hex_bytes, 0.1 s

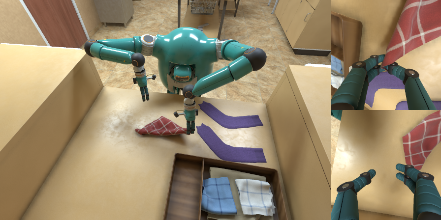R -162 733 732, 1 99 -10, 31 -10 -95, 45, tips 0 -32 146, 12 30 147, -12 31 147. L 95 801 513, 2 94 -35, -6 35 93, 0, tips 0 1 142, 12 -5 146, -12 -3 145. Base. Camera 878, -4 77 64, 100 5 0

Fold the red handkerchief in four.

81F8268037FD80E772A528008008008008008008007F18007FE8018047E57F67C6FFF800800800800800800800800800800800800
